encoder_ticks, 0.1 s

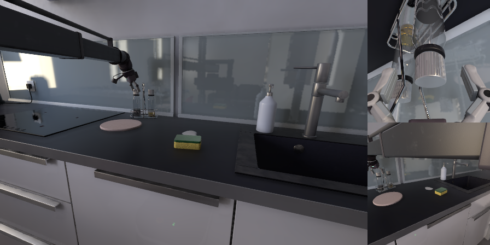R joints -14 297 283 -16 -76 50, 1135 221 1075, 30 -20 -93, 56 83 0, 70. Torso joints 757. Camera 212 -385 1174, 92 31 -26, 32 -95 2
1887,297,283,1868,1183,2618,70,757

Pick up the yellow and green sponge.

1880,292,278,1865,1182,2625,70,755
